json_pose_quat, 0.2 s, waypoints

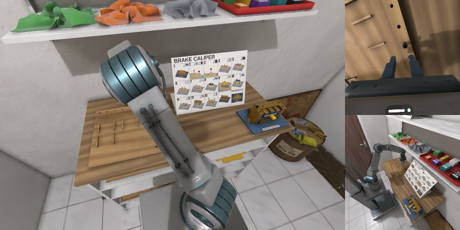R 588 145 94, 0 -1 -100, 96 -28 0, 29. Base. Head -15 49. Camera -1 130 611, 64 -17 -75, -26 -96 0
{"arm": {"position": [0.588, 0.145, 0.094], "rotation": [0.002, 0.801, 0.599, -0.002], "gripper": 0.029}, "base": [0.000, 0.000, 0.000], "head": [-0.266, 0.848]}

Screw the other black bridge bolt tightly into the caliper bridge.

{"arm": {"position": [0.598, 0.162, 0.088], "rotation": [0.001, 0.802, 0.598, 0.000]}, "head": [-0.263, 0.848]}
